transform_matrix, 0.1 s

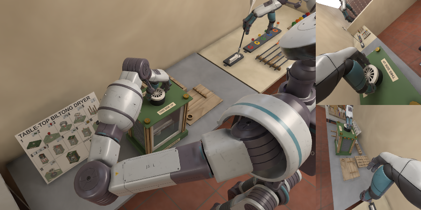R 452 -519 436, -1 0 -100, 70 71 0, 88, tips 21 4 153, 34 112 155, 9 112 155. L 535 107 333, 15 0 -99, 0 100 0, 69, tips 22 -12 153, 34 -101 155, 9 -102 154. Base. Camera -126 678 1241, 50 -43 -75, -66 -75 0
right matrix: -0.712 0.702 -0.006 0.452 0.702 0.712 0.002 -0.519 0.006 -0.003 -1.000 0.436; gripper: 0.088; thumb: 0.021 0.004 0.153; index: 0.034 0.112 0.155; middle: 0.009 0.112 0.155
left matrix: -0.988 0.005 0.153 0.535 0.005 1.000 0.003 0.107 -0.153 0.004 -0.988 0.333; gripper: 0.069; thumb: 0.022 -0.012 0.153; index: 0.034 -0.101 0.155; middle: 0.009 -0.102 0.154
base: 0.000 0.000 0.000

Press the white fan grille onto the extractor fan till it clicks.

right matrix: -0.712 0.702 -0.007 0.452 0.702 0.712 0.002 -0.519 0.006 -0.004 -1.000 0.436; middle: 0.009 0.111 0.155
left matrix: -0.988 0.005 0.154 0.535 0.006 1.000 0.002 0.107 -0.154 0.003 -0.988 0.332; gripper: 0.054; thumb: 0.022 -0.034 0.151; index: 0.033 -0.089 0.153; middle: 0.009 -0.090 0.152
